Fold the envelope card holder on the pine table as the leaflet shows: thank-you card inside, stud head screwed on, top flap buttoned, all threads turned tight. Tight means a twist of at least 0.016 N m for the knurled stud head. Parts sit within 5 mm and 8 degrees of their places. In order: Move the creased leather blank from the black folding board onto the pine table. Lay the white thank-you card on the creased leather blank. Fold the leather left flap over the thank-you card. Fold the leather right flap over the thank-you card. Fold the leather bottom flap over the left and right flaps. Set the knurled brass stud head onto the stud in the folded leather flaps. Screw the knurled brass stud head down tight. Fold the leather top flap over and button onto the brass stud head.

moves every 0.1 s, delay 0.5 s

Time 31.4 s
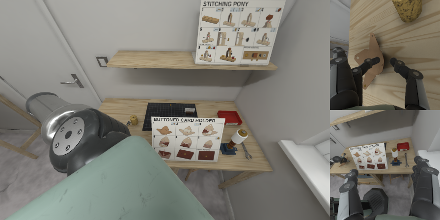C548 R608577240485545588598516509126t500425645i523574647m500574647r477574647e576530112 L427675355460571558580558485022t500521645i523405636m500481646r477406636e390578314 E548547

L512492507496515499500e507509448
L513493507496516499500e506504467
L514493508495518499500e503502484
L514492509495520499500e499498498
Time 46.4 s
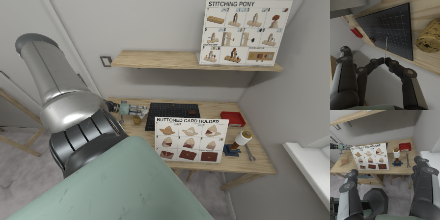C548 R608577240485545588598516509126t500425645i523574647m500574647r477574647e577530111 L457649380576557531436558551000t500507644i523416643m500494646r477422645e409536338 E548547

L528499500500503500500 B491511515
L530499499500503500500 B491511516
L531499498500503500500 B491511516
L533499498500503500500 B490512516
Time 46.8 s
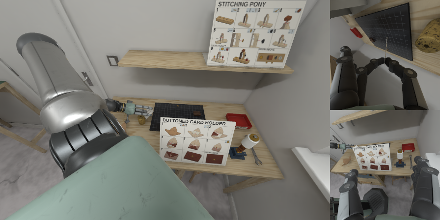C548 R608577240485545588598516509126t500425645i523574647m500574647r477574647e577530111 L467649381577557529438558553000t500507644i523416643m500494646r477422645e410535339 E548547

L534499497500503500500 B489512517
L534499497500503500500 B490512518
L535499496500504500500 B490513518
L535499496500504500500 B489513518
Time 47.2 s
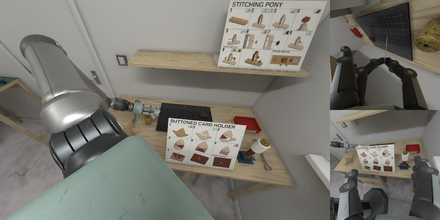C548 R608577240485545588598515509126t500425645i523574647m500574647r477574647e577530111 L480649381578557525440558556000t500507644i523416643m500494646r477422645e411537340 E548547

L535499496500504500500 B489513518
L534499495500503500500 B489513518
L534499495500503500500 B490513517
L534499494500503500500 B490512517
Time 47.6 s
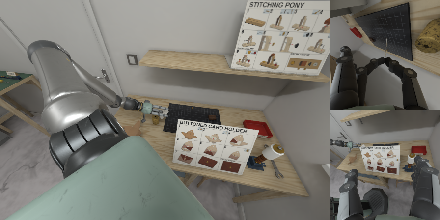C548 R608577240485545588598515509126t500425645i523574647m500574647r477574647e577530111 L495649380579557521443558558000t500507644i523416643m500494646r477422645e411541341 E548547

L533499494500503500500 B490512517
L532499494500503500500 B490512517
L530499494500503500500 B490511516
L528499494500503500500 B491510515
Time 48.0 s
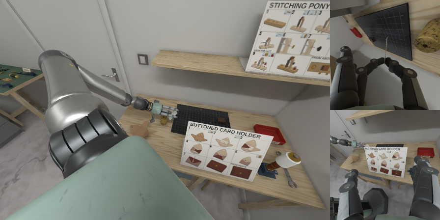C548 R608577240485545588598516509126t500425645i523574647m500574647r477574647e577530111 L511649378580557517446558561000t500507644i523416643m500494646r477422645e411548343 E548547

L527498493500503500500 B492510514
L526499493500503500500 B492510514
L524500494500502500500 B492509512
L522499494500502500500 B493508511
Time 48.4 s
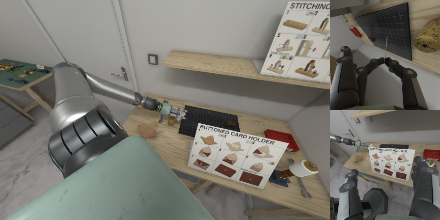C548 R608577240485545588598516509126t500425645i523574647m500574647r477574647e576530111 L526649375581557513449558564000t500507644i523416643m500494646r477422645e413559344 E548547

L519498494500502500500 B494507510
L517499495500502500500 B495507509
L515499495 B495506508
L512499496500501500500 B496505507
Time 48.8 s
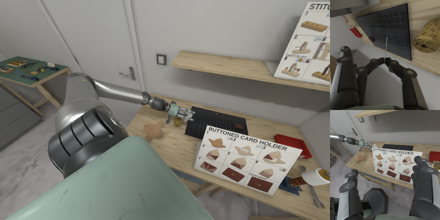C548 R608577240485545588598516509126t500425645i523574647m500574647r477574647e576530111 L538649373582557509452558566000t500507644i523416643m500494646r477422645e416569346 E548547

L509499496 B497503506
L506498497 B498503504
L504499498500501500500
L504499498
